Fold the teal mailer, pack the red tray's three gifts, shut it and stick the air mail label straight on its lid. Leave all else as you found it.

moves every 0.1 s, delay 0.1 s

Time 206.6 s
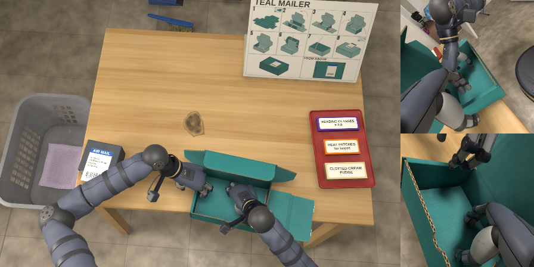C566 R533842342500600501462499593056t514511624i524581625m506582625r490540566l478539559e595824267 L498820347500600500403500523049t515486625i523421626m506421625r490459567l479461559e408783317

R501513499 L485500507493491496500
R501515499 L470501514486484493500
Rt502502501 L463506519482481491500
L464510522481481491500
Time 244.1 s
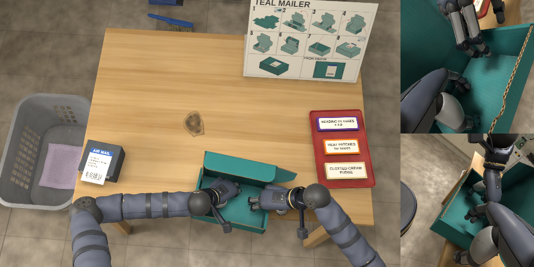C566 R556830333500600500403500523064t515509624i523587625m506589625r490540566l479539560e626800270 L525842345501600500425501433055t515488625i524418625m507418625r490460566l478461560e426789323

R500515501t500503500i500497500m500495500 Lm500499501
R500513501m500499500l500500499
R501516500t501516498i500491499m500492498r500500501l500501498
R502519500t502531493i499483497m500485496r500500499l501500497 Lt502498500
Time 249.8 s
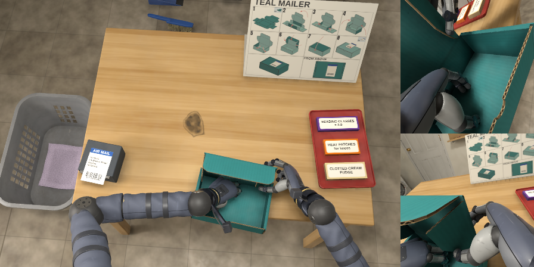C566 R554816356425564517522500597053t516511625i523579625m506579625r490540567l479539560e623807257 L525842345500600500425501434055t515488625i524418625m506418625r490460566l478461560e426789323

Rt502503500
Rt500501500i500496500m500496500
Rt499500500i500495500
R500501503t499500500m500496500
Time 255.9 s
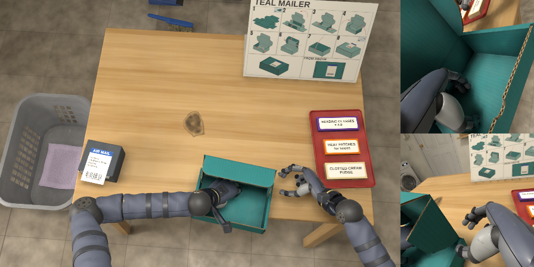C566 R568816352423564507509500600038t515520625i523573625m506573625r490540564l479539559e635792251 L525842345501600500425501434055t515488624i524418625m506419625r490460566l478461560e426789323

R503501501e503495500 L498516499
R514498499r500501501 L498508499m501498501
R527495496 L498499499501498499500
R533492494 L501494500503491498500
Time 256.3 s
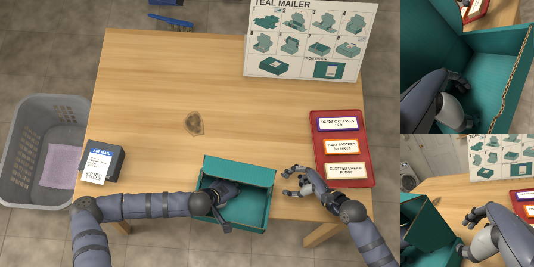C566 R572815351423564507509500600037t515521625i523573625m506573625r490540565l479539559e637790250 L525842345500600500425500433053t516486625i524419625m507417625r490460566l478461560e426789323

R531492493 L504492499505484497500t500499500
R519495495 L506495498506478496500t498504499m499501499
L507498499506474496500t498505499e522520493
L508499499506473496500e527519494
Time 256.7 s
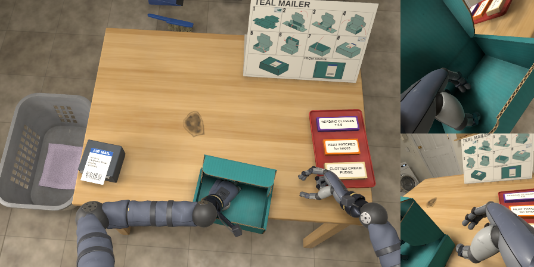C566 R583812349423564507509500600037t515521625i523572625m506573625r490540566l479539559e640783244 L527840345504600507446508416052t516485625i524419625m507417626r490460566l478461560e429795321

L508499500506475497500t499502500
R500500500 L506499503505481498500
L505499507503489499500
L503501513
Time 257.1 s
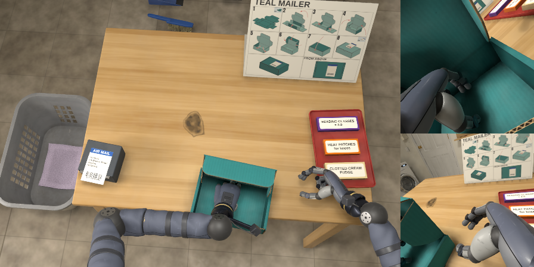C566 R583813349423564507509501600037t515521625i523572625m506573625r490540566l479539559e640783244 L530839346504599516476517404055t515488624i524419625m506418625r490460566l478461560e440802318

L502501519
L502500526500500500500
L502500531e503491508
L502500533e504489509
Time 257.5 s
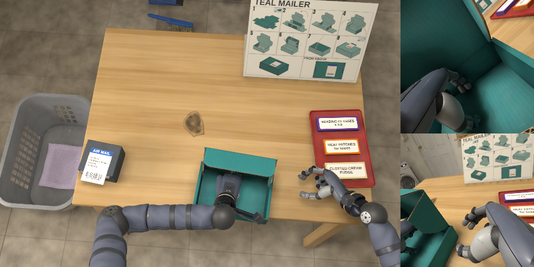C566 R583813349423564507509501600037t515521625i523572625m506573625r490540566l479539559e640783244 L531839355504599516478517404055t515488624i524419625m506418625r490460566l478461560e442801319

L502501533e505491508
L502500533e506492507
L501500533e507492506
L501500534e508492506
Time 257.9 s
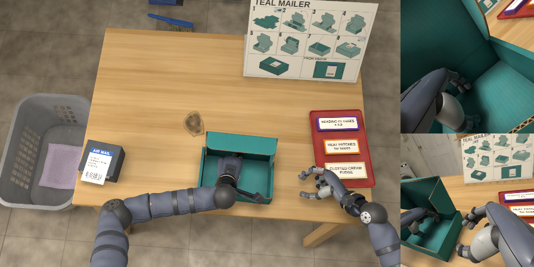C566 R583813349423564507509501600037t515521625i523572625m506573625r490540566l479539559e640783244 L532839370504599516478517404055t515488624i524419625m506418625r490460566l478461560e444797323

L501500532e509492506
L501499529e509493506
L501500523e508494505
L501499508
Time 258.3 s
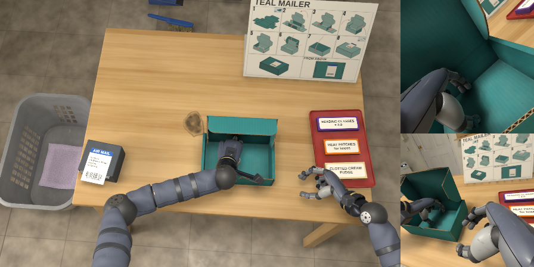C566 R583813349423564507509501600037t515521625i523572625m506573625r490540566l479539559e640783244 L533839383504599516478517404055t515488624i524419625m506418625r490460566l478461560e448793325

L500496495
L499497492
hold
hold
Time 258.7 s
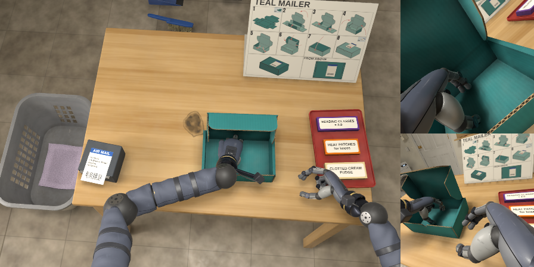C566 R583813349423564507509501600037t515521625i523572625m506573625r490540566l479539559e640783244 L533838383504599517478517404055t515488624i524419625m506418625r490460566l478461560e448793326

hold
hold
hold
R499500498 L500499498
hold
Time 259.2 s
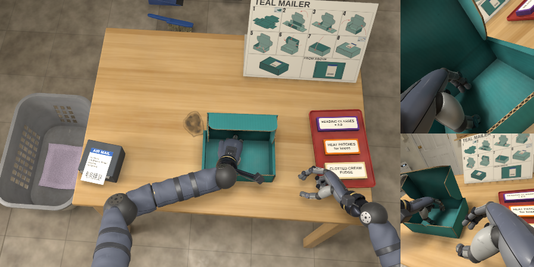C566 R583813349423564507509501600037t515521625i523572625m506573625r490540566l479539559e640783244 L533838383504599516478517404055t515488624i524419625m506418625r490460566l478461560e448793326

L499499499
R500499500
hold
hold
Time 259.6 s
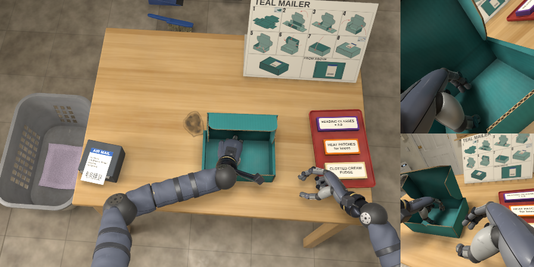C566 R583812348423564507509501600037t515521625i523572625m506573625r490540566l479539559e640782244 L533838382504599516478517404055t515488624i524419625m506418625r490460566l478461560e448793325

L495488498500501502500
L487471496500504503500
L481462490500505503500
L477464483501505503500e472484504
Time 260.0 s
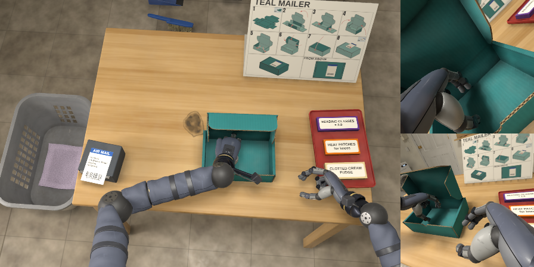C566 R583813348423564507509501600037t515521625i523572625m506573625r490540566l479539559e640782244 L529829381502599517474517405055t515488624i524419625m506418625r490460566l478461560e445791327

L473472477501506503500e467487500
L469481474501506502500e461492494
R500500500 L462490476500506500500e455495487
L456496480500506498500e449495480
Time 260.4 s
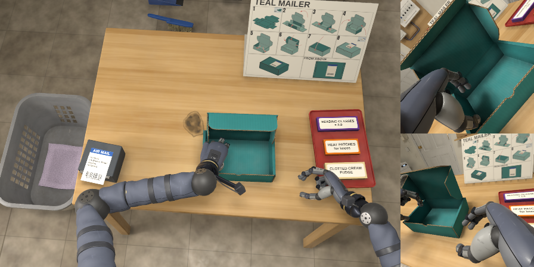C566 R583813348423564507509501600037t515521625i523572625m506573625r490540566l479539559e640782244 L517818371500598519465518408055t515488624i524419625m506418625r490460566l478461560e430785327

L448499489499506498500e443491474
L441500499498505498500e440486468
L437499506498505498500e442480464
L435498508498505497500
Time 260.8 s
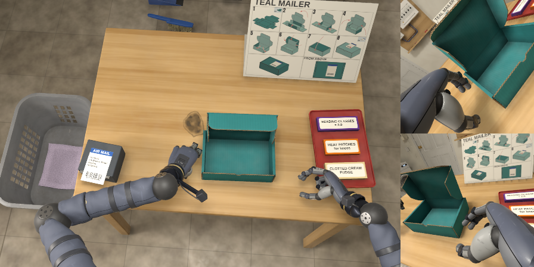C566 R583812348423564507509501600037t515521625i523572625m506573625r490540566l479539559e640782244 L493818368505598517458518411055t515488624i524419625m506418625r490460566l478461560e406781316

L453497506498504498500
L480498503
L498500501500500500500
hold
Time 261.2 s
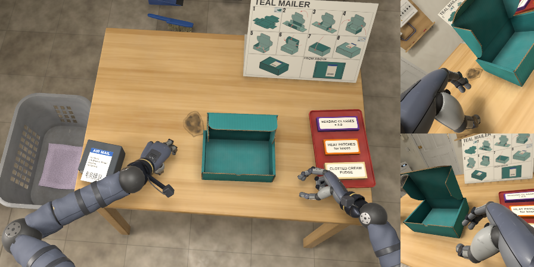C566 R583812348423564507509501600037t515521625i523572625m506573625r490540566l479539559e640782244 L477817370508599515454517413055t515488624i524419625m506418625r490460566l478461560e390774304

hold
B506500500
B517500500
B527500500
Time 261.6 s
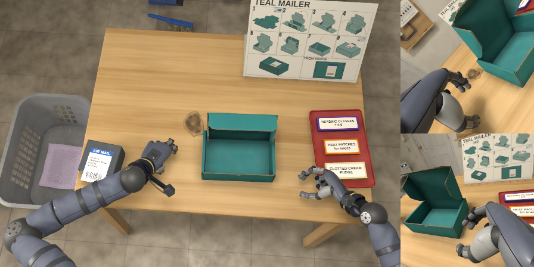C566 R583812349423564507509500600037t515521625i523572625m506573625r490540566l479539559e640782245 L477816371508598516455518413055t515488624i524419625m506418625r490460566l478461560e390775305

B526500500
B514500501
hold
hold
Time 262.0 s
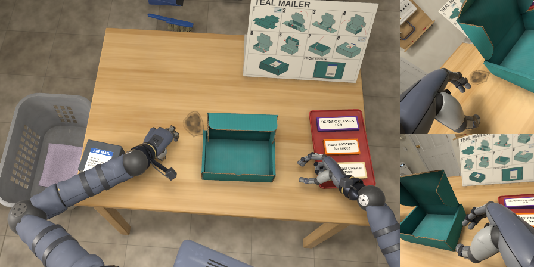C566 R583813360423564506509501600037t515521625i523572625m506573625r490540566l479539559e641782254 L478818382508599515455517412055t515488624i524419625m506418625r490460566l478461560e391775315

hold
hold
hold
hold
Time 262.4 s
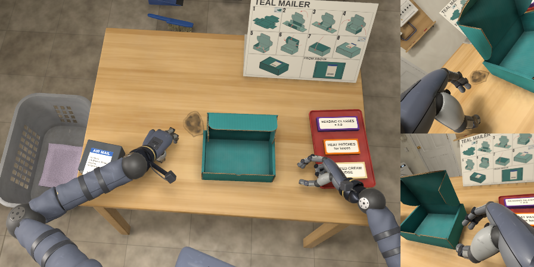C566 R583813359423564506509501600037t515521625i523572625m506573625r490540566l479539559e641782254 L478817381508599515455517413055t515488624i524419625m506418625r490460566l478461560e391775314

hold
hold
hold
R520507507500499488500t500497500i500503500m500503500
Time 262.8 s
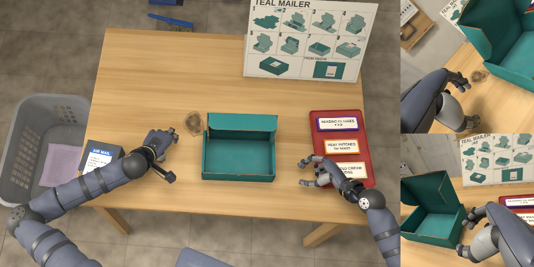C566 R583812358423564506509501600037t515521625i523572625m506573625r490540566l479539559e641782254 L478817380508598515455517413055t515488624i524419625m506418625r490460566l478461560e391775314

R539514512500497476500t500489500i500512500m500512500
R547516514499496471500t500485500i500515500m500515500
R547518515499497471500t500488500
R546518515500497471500
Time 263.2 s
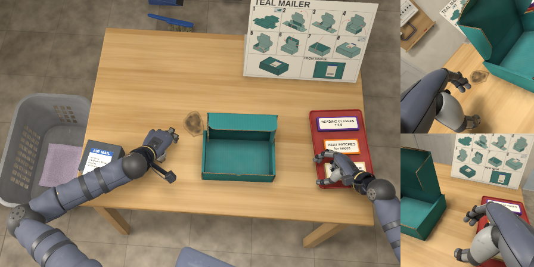C566 R600819363449586503504500600060t515510625i523585626m506585625r490540566l479539559e643776259 L478817380508598515455517413055t515488624i524419625m506418625r490460566l478461560e391775314

R545518514500497471500
R545518514500497470500
R542518513500497472500
R525511508500498483500
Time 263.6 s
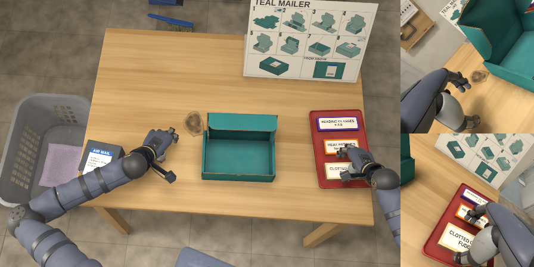C566 R622828369490600500499500600067t515506625i523588626m506588625r490540566l479539559e643776265 L478817380508598515455517413055t515488624i524419625m506418625r490460566l478461560e391775314

R508504502
hold
hold
hold
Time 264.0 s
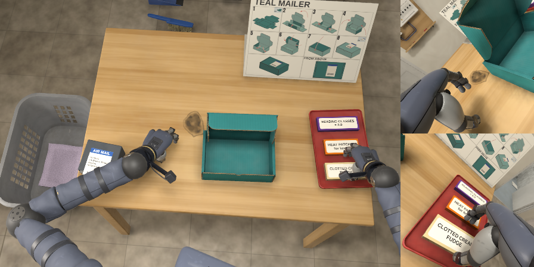C566 R627830370500600500498500600067t515506625i523588626m506588625r490540566l479539559e642778267 L478817380508598515455517413055t515488624i524419625m506418625r490460566l478461560e391775314

hold
R499514500
R499528500
R499528500
R500520500
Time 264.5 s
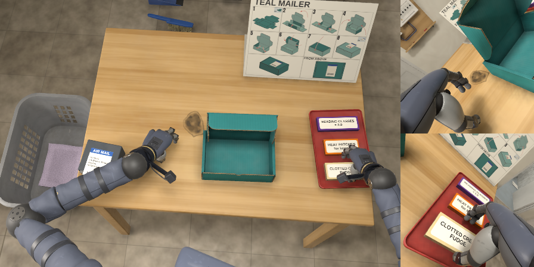C566 R627836370500600500498500600067t515506625i523588626m506588625r490540566l479539559e641781267 L478817380508598515455517413055t515488624i524419625m506418625r490460566l478461560e391775314

R500510500
hold
hold
hold
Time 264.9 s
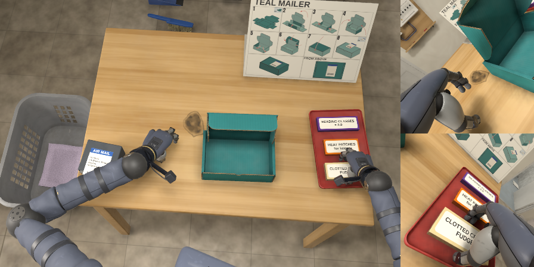C566 R627841370500600500498500600067t515506625i523588626m506588625r490540566l479539559e640783268 L478817380508598515455517413055t515488624i524419625m506418625r490460566l478461560e391775314

hold
hold
hold
R500499500
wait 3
Rt500508500i500492500m500492500
Rt500511500i500489500m500488500
Rt500511500i500489500m500488500
Rt500499500i500502500m500502500
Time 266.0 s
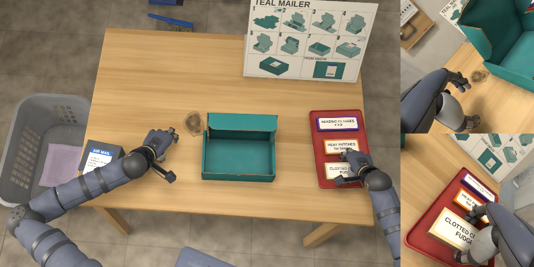C566 R627841370500600500498500600056t515511625i523582626m506582625r490540566l479539559e640783268 L478817380508598515455517413055t515488624i524419625m506418625r490460566l478461560e391775314

Rt501505500i500502500m500502500r500500499l500500499
Rt501510499i500500499m500500499r500500497l501500497
R500494500i500497499m500497499
R500482500t500511499i500492500m500492499r500500497
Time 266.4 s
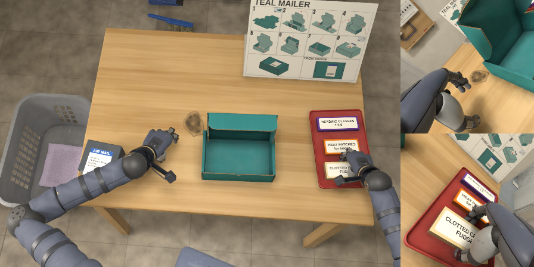C566 R627841370500600500498500600055t515512625i524582626m506582625r490540565l479539558e640783268 L478817380508598515455517413055t515488624i524419625m506418625r490460566l478461560e391775314

R494474499i499491500m500491499r500500497l501500497
R484474496501500500500
R470478493502501500500t500511499m500493499r500500497
R455480490503502500500i500494499m500494499r500500497l500500498
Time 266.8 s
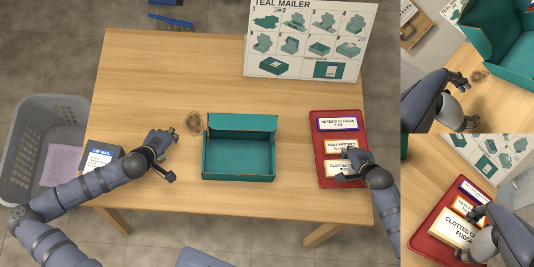C566 R624832370500600501498499600052t515513625i523580626m506580625r490540561l480539555e642779267 L478817380508598515455517413055t515488624i524419625m506418625r490460566l478461560e391775314

R446480488504502500500
R443480487505502501500
R443481486505502501500r499501498l500501499
R444482487504502501500
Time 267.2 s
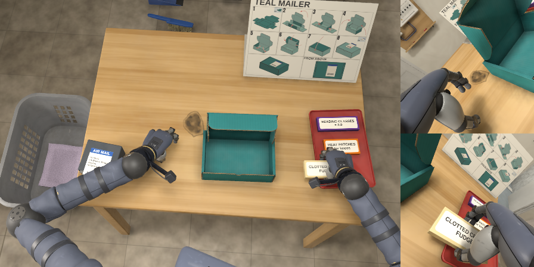C566 R602823365500600507501493600052t515512625i524580625m506580625r491540558l479539553e641782267 L478817380508598515455517413055t515488624i524419625m506418625r490460566l478461560e391775314

R446485489503502500500
R449490490503501499500r500501499l500501499
R451494493
R453497499501500500500
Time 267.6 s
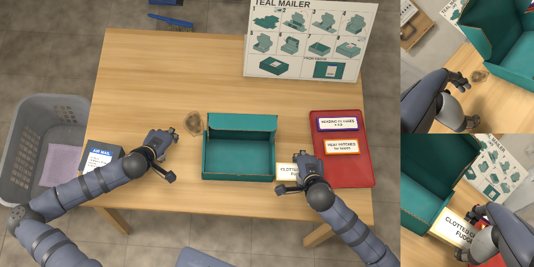C566 R578817361501599513504487599052t515512625i524580625m506580625r490541557l479540552e632795275 L478817380508598515455517413055t515488624i524419625m506418625r490460566l478461560e391775314

R455499503t501512499r500502499l500501499
R455500504
R465500504
R483500502
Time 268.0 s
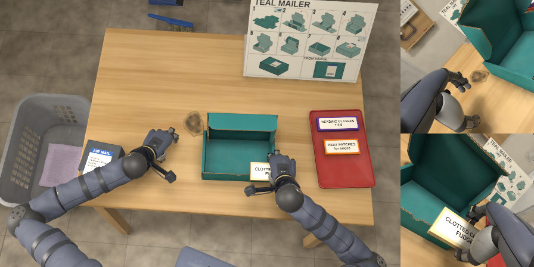C566 R558817361501599514504486599052t515512625i524580625m506580625r490543556l478542551e617806289 L478817380508598515455517413055t515488624i524419625m506418625r490460566l478461560e391775314

hold
R502499499
hold
R491500503
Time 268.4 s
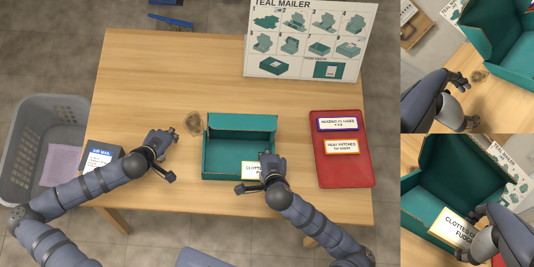C566 R554817362501599514504486599052t515512625i524580625m506580625r490543556l478542551e614808292 L478817380508598515455517413055t515488624i524419625m506418625r490460566l478461560e391775314

R476500509
R466500514
R464500517501500500500
R471503521502500500500
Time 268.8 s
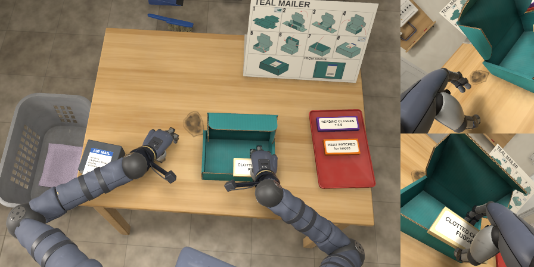C566 R545817366501599514504486599052t515512625i524580625m506580625r490543556l478542551e605810299 L478817380508598515455517413055t515488624i524419625m506418625r490460566l478461560e391775314

R480508526503500500500
R489516525501500500500
R496524520497500501500e496500503
R500528514495500501500
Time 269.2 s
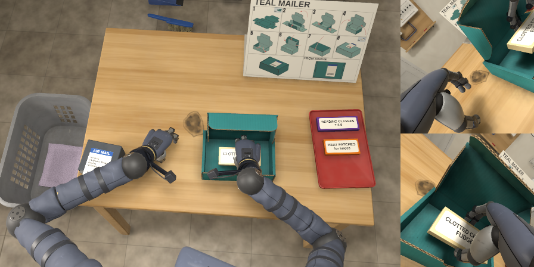C566 R535821376501599516504484599052t515512625i524580625m506580625r490543556l478542551e596811305 L478817380508598515455517413055t515488624i524419625m506418625r490460566l478461560e391775314

R502528508494500500500
R501527504494500500500
R500527503494500501500
R500523503495500501500
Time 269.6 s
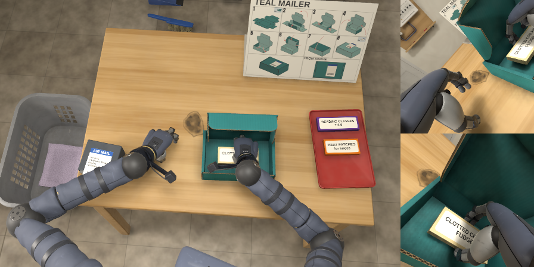C566 R536833380501600507504493600052t515512625i524580625m506580625r490543556l478542551e595812305 L478817380508598515455517413055t515488624i524419625m506418625r490460566l478461560e391775314

R500517502496500500500
R500510501
R500504500499500500500
hold
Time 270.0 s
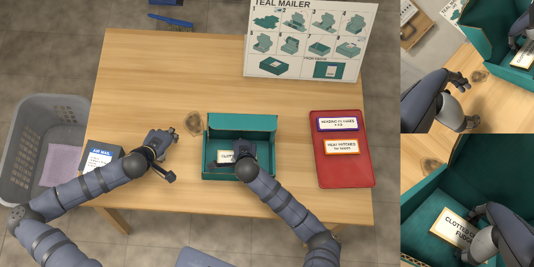C566 R535841381500600500504500600052t515512625i524580625m506580625r490543556l478542551e593813304 L478817380508598515455517413055t515488624i524419625m506418625r490460566l478461560e391775314

hold
Rt501509499i499496500m500496499
Rt500503500i500499500m500499500
Rt500499500i500501500m500501500
Rt500498500i500502500m500502500
Rt500497500i500503500m500503500
Rt500496500i500504500m500504500
Rt500496500i500504500m500504500r500498504l500499503
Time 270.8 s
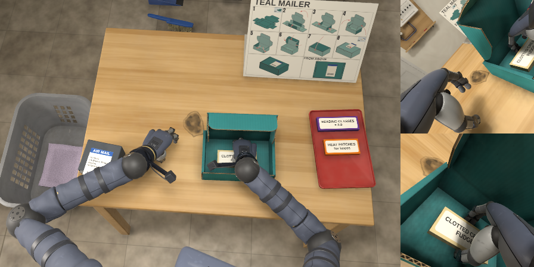C566 R535842381500600500504500600057t515510625i524582625m506583625r490543556l478542551e593813304 L478817380508598515455517413055t515488624i524419625m506418625r490460566l478461560e391775314

Ri500503500m500503500r500499504
R500498500t500499500r500498507l501498506
R500487499502500500500r500500504l501499503
R500474497505500500500l500500502
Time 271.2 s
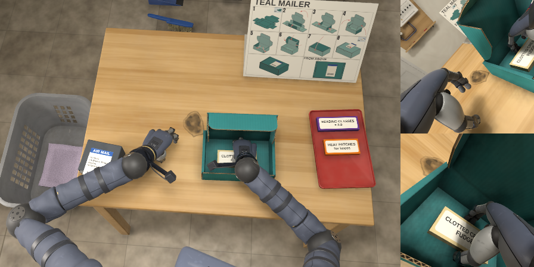C566 R536841381500600500504500600065t515506625i524586625m506586625r490541560l478540554e593813304 L478817380508598515455517413055t515488624i524419625m506418625r490460566l478461560e391775314

R500467495508500500500r500500502l500500502
R500466493508500500500e507494503
R500467490508500499500r500500502
R501469486507500499500r500500502l500500502
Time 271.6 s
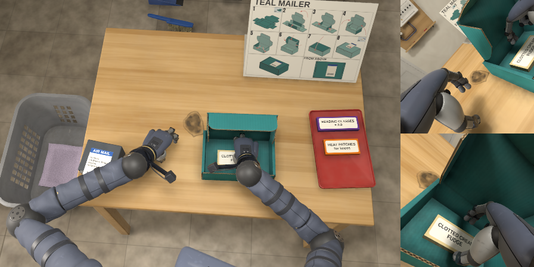C566 R535828379500599510504490599065t515506625i524586625m506586625r490541564l478540557e595812305 L478817380508598515455517413055t515488624i524419625m506418625r490460566l478461560e391774314

R505475478503500500500
R513483471499500500500r500499501
R530492471497500500500r500499501
R547498475
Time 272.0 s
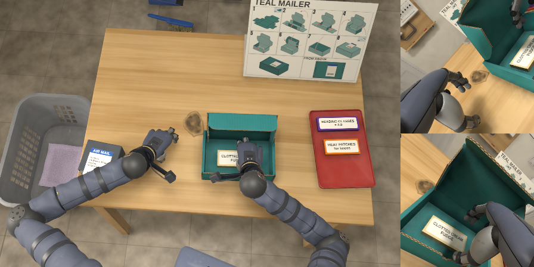C566 R538817370501599516504484599065t515506625i524586625m506587625r490541566l478540559e599811303 L478817380508598515455517413055t515488624i524419625m506418625r490460566l478461560e391774314

R558500481l501499500e554484461
R562500487e556475458
R562501495
R561504503499499500500
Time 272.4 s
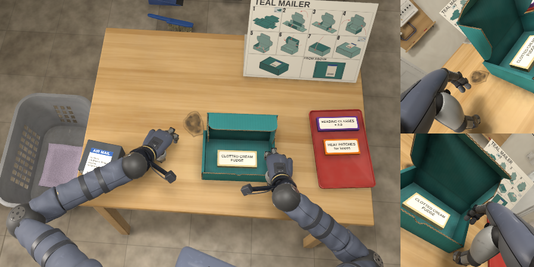C566 R561817361501599514504486599065t515506625i524586625m506587625r490540566l479539559e621804287 L478817380508598515455517413055t515488624i524419625m506418625r490460566l478461560e391774314

R559508518497499500500
R557512530496499500500
R555514536496498500500
R555514537496498500500
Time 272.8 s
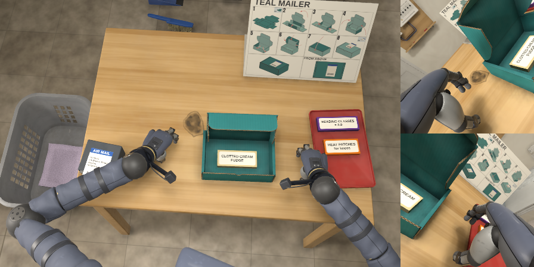C566 R587820367500599510503490599065t515506625i524586625m506587625r490540566l479539559e634792275 L478817380508598516455517413055t515488624i524419625m506418625r490460566l478461560e391775314

R555513537496498500500
R555514536496498499500
R554515536496498499500
R550514534496498499500
